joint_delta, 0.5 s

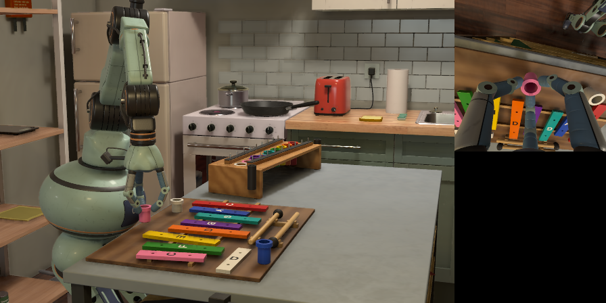R joints 54 35 85 8 55 -131, 316 -458 64, 0 0 -100, 31 95 0, 28, tips 0 -22 146, 21 11 146, -18 11 146. Torso joints 265. Base. Camera 1011 -1837 483, -33 93 -19, 94 33 -1

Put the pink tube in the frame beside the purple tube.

R406374640492476576485t500508497i489494495m510494495 B500500500
